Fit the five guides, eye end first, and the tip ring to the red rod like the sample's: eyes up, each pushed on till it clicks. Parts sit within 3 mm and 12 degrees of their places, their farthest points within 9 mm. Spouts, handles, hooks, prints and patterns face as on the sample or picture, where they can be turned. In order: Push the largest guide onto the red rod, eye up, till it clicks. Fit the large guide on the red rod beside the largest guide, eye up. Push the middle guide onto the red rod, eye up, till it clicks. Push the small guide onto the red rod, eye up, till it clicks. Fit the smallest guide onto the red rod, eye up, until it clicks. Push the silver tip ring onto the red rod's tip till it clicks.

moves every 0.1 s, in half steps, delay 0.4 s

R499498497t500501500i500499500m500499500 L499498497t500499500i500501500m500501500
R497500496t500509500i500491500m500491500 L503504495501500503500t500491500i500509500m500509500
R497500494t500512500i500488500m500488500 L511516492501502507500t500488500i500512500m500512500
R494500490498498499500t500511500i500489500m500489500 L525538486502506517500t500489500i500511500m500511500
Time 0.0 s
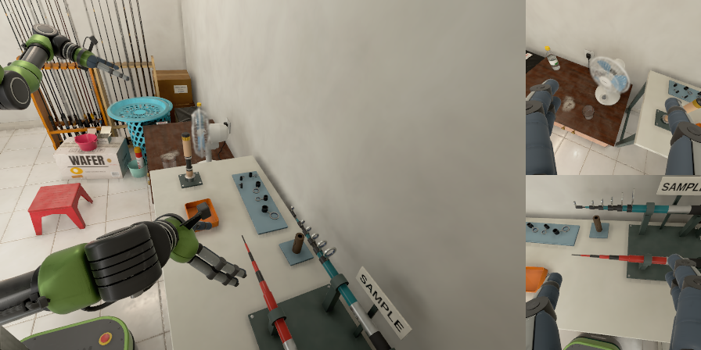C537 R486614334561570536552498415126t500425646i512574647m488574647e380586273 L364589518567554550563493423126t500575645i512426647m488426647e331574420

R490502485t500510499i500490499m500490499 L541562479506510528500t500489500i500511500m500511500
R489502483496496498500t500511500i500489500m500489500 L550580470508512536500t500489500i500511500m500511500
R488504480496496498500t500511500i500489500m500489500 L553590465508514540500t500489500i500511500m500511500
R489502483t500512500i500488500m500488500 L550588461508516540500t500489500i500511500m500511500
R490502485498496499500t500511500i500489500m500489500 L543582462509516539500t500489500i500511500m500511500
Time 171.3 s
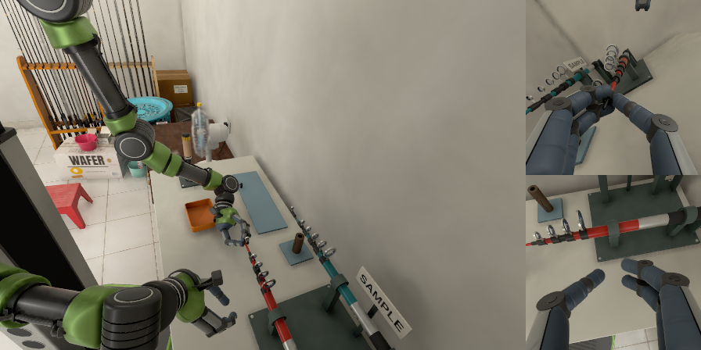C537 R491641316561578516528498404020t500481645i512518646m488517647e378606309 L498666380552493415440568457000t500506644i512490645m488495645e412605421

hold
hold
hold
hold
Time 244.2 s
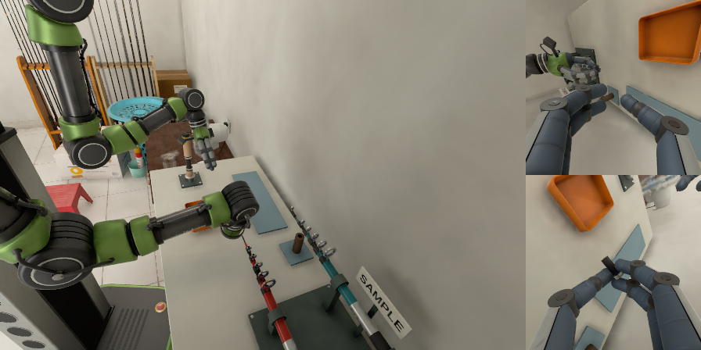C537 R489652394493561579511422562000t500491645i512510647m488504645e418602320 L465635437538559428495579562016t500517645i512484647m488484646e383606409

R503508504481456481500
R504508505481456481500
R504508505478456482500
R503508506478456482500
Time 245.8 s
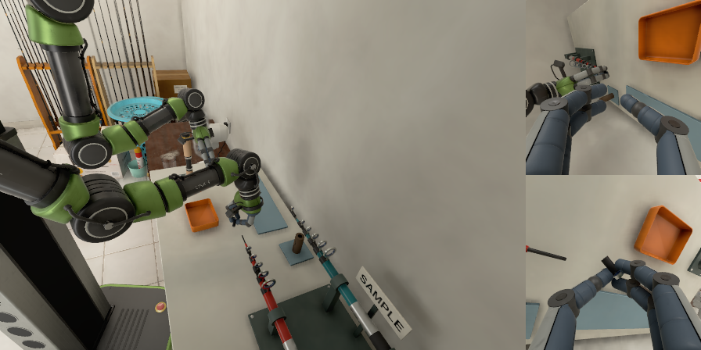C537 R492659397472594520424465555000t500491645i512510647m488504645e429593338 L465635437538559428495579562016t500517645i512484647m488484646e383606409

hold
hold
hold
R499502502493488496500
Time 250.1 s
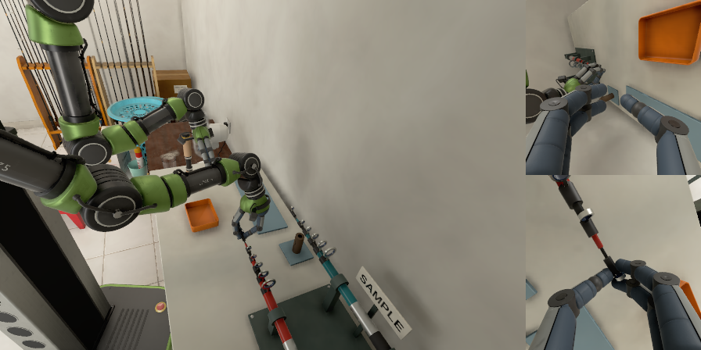C537 R498663385475594478403474500000t500492645i512511647m488504645e431590342 L465635437538559428495579562016t500517645i512484647m488484646e383606409

hold
hold
R500500496498498504500
R500500496496500507500
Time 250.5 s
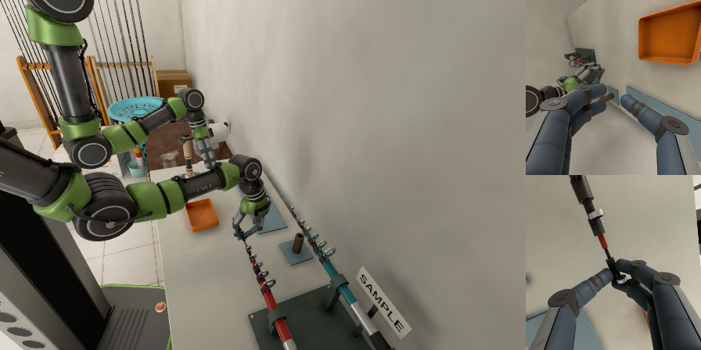C537 R498663385474595482405472488000t500492645i512511647m488504645e430592338 L465635437538559428495579562016t500517645i512484647m488484646e383606409

R500500496494500511500
R501500494493500512500
R504500488494500511500
R504500484
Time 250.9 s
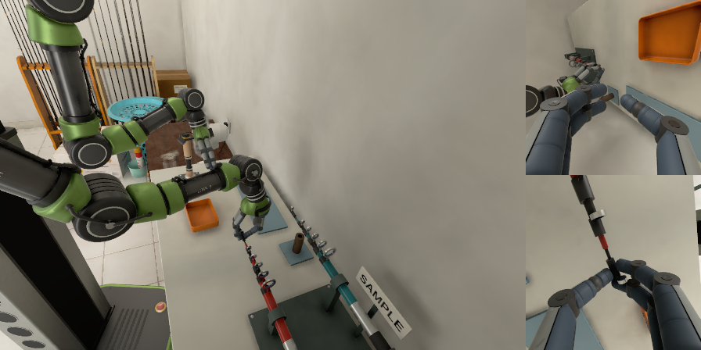C537 R498663385473595482405471488000t500492645i512511647m488504645e430592338 L465635437538559428495579562016t500517645i512484647m488484646e383606409

R505500482498500504500
R504498484
R504500484
hold
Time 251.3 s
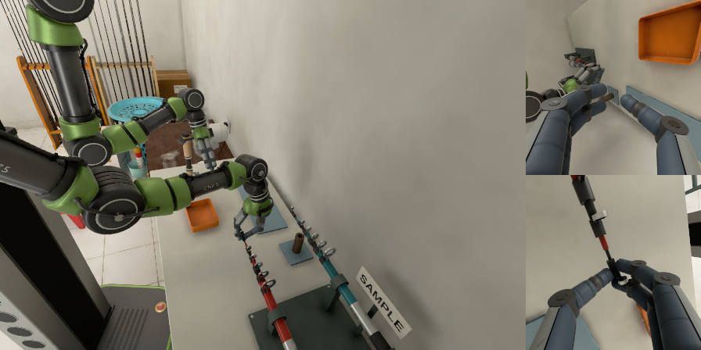C537 R499663384467592479407465489000t500492645i512511647m488504645e433589340 L465635437538559428495579562016t500517645i512484647m488484646e383606409

hold
R503500481
R505500478
R509500471
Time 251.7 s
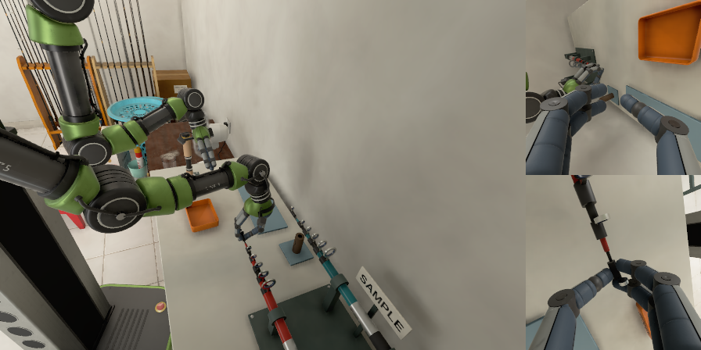C537 R499663384466592479408464489000t500492645i512511647m488505645e434589340 L465635437538559428495579562016t500517645i512484647m488484646e383606409

R511500463t500505498i500493498
R513500459
R514500457
hold
R510500460
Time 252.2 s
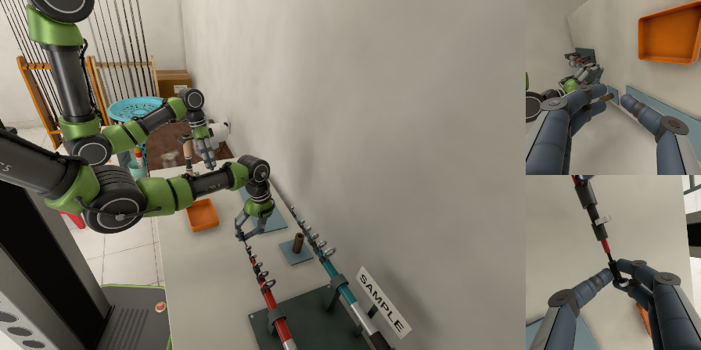C537 R499663384466592480408464489000t500492645i512512647m488506645e434589340 L465635437538559428495579562016t500517645i512484647m488484646e383606409

R504500471
R500500479
R496502491
R492500498
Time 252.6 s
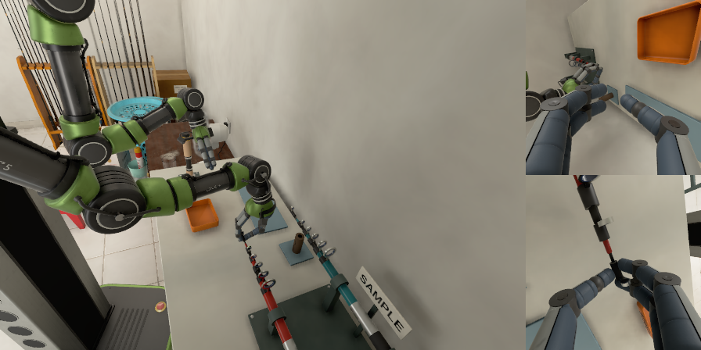C537 R500663384466592481407464489000t500494645i512514648m488509646e434590339 L465635438538558428495579561016t500517645i512484647m488484646e382606409

R491500500
R492500502
R493500501
hold
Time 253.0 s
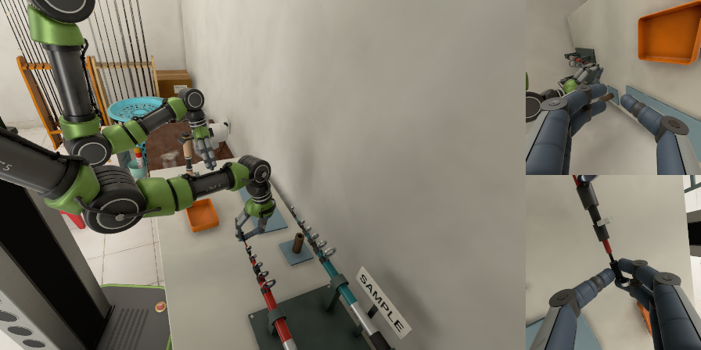C537 R499663384466592481407464489000t500493645i512513648m488508646e434589340 L465635437538559428495579562016t500517645i512484647m488484646e383606409

Rm500500501
hold
hold
hold
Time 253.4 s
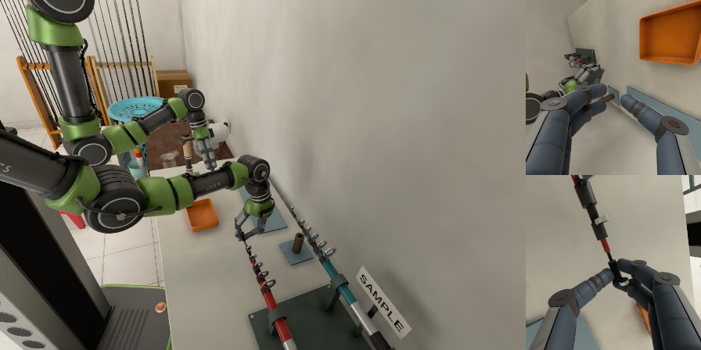C537 R499663384467592479407464489000t500492645i512512648m488505645e435589341 L466635436537559428495579562016t500517645i512484647m488484646e383606409

Rt500502499i500497499
Rt500501500i500500501
Rt500499500i500502500m500502500
R496500500t500497500i500503500m500503500
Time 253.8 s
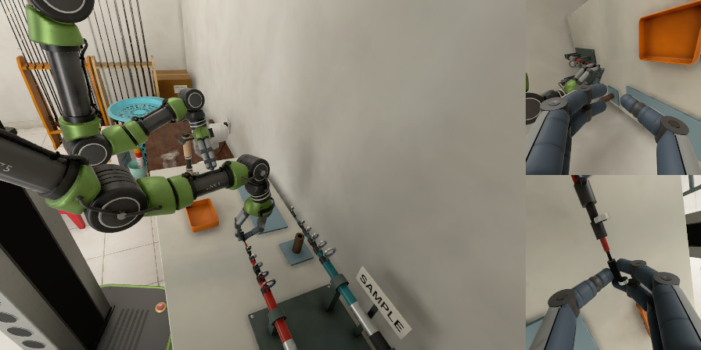C537 R499663384467592479407464489000t500492645i512512648m488505646e434589341 L465635437538559428495579562016t500517645i512484647m488484646e383606409

Rt500496500i500504499m500505500
Rt500492499i500507499m500510500
Rt500484500i500514499m500518501
Rt500482500i500515500m500521501
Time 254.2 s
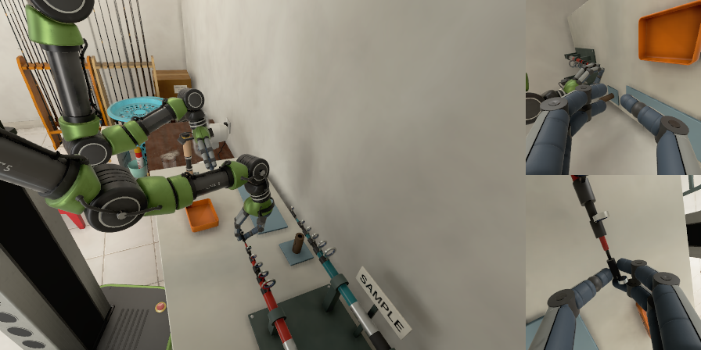C537 R499663385467592479408464489002t500490646i512513648m488506646e434589341 L465635437538559428495579562016t500517645i512484647m488484646e383606409

Rt500486500
Ri500506500
Rt500497500
hold
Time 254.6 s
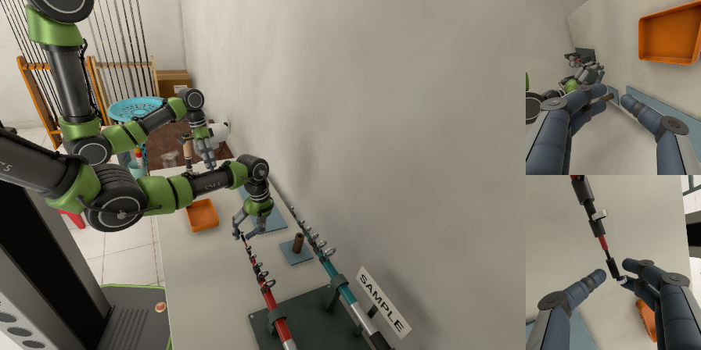C537 R498663385466592479408464489024t500479645i512522647m488518646e434589341 L465635437538559428495579562016t500517645i512484647m488484646e383606409

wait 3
R498496499
R502490501
R504480505
R506466510
R508454515
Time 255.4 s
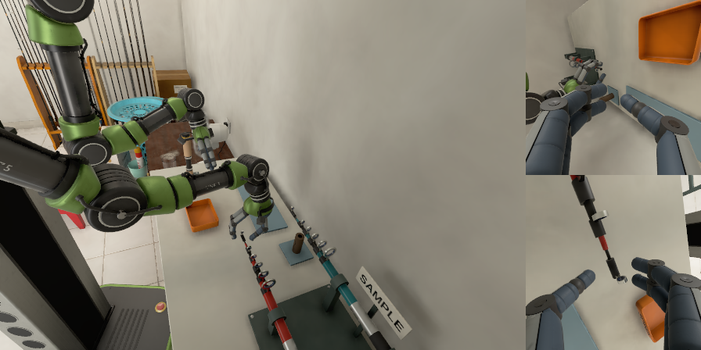C537 R498663385466592479408464489045t500469645i512531647m488530647e434589341 L465635437538559428495579562016t500517645i512484647m488484646e383606409

R509444518
R507434522
R507430522
R504430522
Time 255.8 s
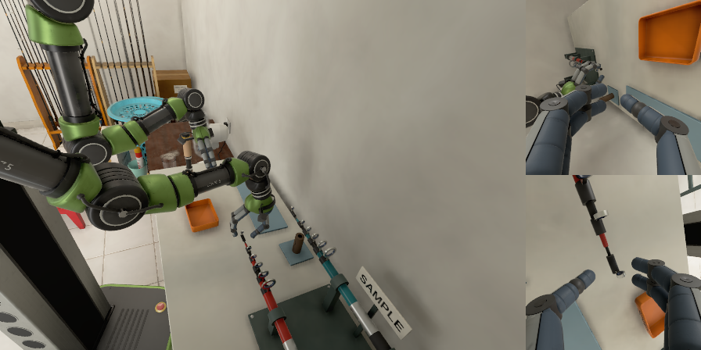C537 R499660386467592479408464489045t500469645i512531647m488530647e435588342 L465635437538559428495579562016t500517645i512484647m488484646e383606409

R503436520
R501450514
R500466509
hold
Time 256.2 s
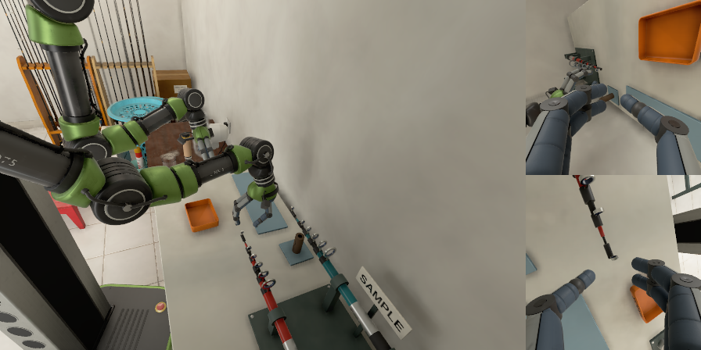C537 R501650389467592479407464489045t500469645i512531647m488530647e436586344 L465635437538559428495579562016t500517645i512484647m488484646e383606409

hold
hold
hold
hold
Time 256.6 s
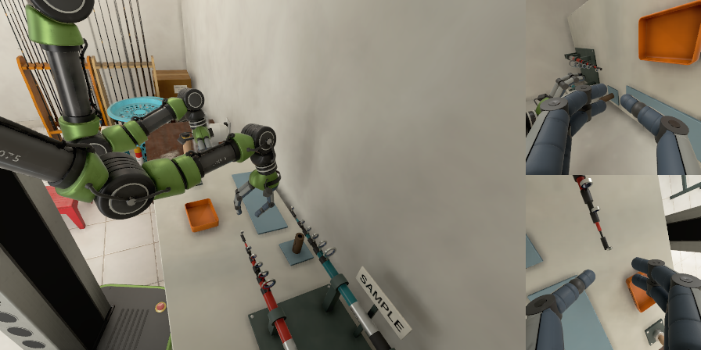C537 R501642392467592479408464489045t500469645i512531647m488530647e437584346 L465635437538559428495579562016t500517645i512484647m488484646e383606409

hold
hold
hold
hold
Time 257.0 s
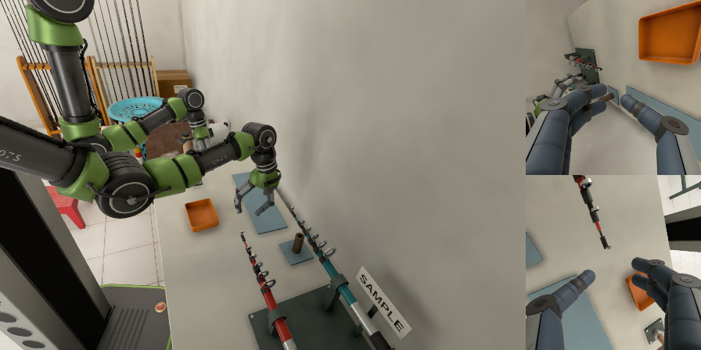C537 R501642392466592479408464489045t500469645i512531647m488530647e438584346 L465635437538559428495579562016t500517645i512484647m488484646e383606409

hold
hold
hold
hold
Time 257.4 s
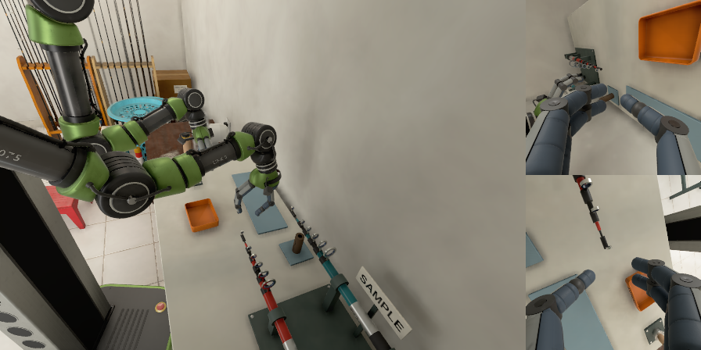C537 R501642392466592479408464489045t500469645i512531647m488530647e438584346 L465635437538559428495579562016t500517645i512484647m488484646e383606409

done
